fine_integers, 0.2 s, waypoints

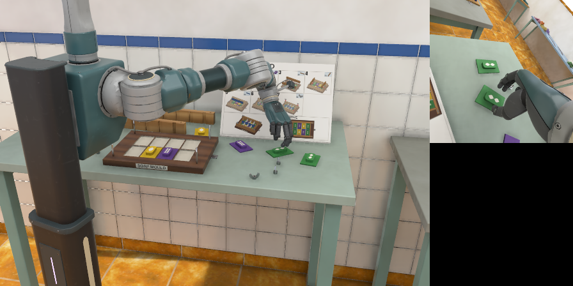R 612 -338 50, 0 1 -100, -62 -78 -1, 43, tips 15 17 125, 24 76 126, 6 75 125, -10 40 66, -22 39 60. Base. Camera -718 -756 669, 81 41 -42, 45 -89 -1
61154,-33809,5016,-29568,10307,55,4326,1516,1737,12466,2373,7580,12566,623,7546,12526,-1009,4046,6592,-2169,3875,5983,0,0,0

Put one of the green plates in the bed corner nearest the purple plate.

61191,-33756,4939,-29527,10318,-44,4329,1535,1729,12466,2369,7575,12568,620,7553,12523,-1018,4077,6574,-2123,3923,5959,2,6,2
